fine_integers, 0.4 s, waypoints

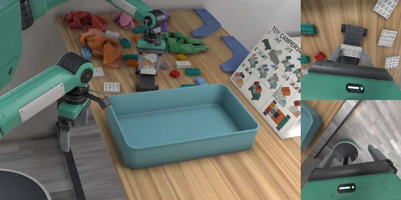R 505 -204 226, 0 0 -100, 0 -100 0, 110. L 537 474 71, 5 -17 -98, -95 -31 1, 62. Base. Camera 891 -1080 1025, -17 80 -57, 96 27 10
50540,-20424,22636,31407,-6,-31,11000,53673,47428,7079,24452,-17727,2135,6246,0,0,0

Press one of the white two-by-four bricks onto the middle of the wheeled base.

50546,-20420,22630,31416,-6,-16,11000,53433,47462,5543,24488,-17778,2293,5296,3,3,2
